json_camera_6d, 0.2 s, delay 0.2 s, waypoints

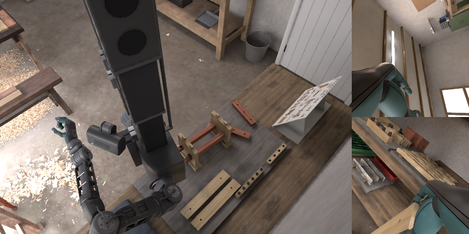R -24 522 2050, 17 60 78, 88 27 -40, 34, tips 15 14 124, 15 81 125, 6 45 62, -10 43 55. L -578 35 1297, -93 -27 24, -29 96 -6, 22, tips 16 -21 124, 15 -72 125, 7 -43 74, -10 -40 66. Base. Camera 2323, -6 -56 -83
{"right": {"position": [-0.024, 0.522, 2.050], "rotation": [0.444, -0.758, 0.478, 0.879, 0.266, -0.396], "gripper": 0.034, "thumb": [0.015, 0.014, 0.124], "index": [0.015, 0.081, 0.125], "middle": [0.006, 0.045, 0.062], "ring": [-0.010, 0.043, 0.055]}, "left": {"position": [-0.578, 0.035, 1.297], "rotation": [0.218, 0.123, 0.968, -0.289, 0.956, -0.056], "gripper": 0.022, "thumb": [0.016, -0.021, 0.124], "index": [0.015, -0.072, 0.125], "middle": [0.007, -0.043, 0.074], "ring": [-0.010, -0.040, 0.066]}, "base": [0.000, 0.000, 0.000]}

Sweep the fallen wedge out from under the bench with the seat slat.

{"right": {"position": [-0.012, 0.509, 2.057], "rotation": [0.445, -0.759, 0.475, 0.883, 0.284, -0.373], "gripper": 0.019, "thumb": [0.016, 0.036, 0.120], "index": [0.017, 0.060, 0.122], "middle": [0.006, 0.044, 0.063], "ring": [-0.010, 0.043, 0.056]}, "left": {"position": [-0.577, 0.035, 1.296], "rotation": [0.218, 0.123, 0.968, -0.288, 0.956, -0.056], "gripper": 0.022, "thumb": [0.016, -0.021, 0.124], "index": [0.015, -0.072, 0.125], "middle": [0.007, -0.043, 0.074], "ring": [-0.010, -0.040, 0.066]}, "base": [0.000, 0.000, 0.000]}
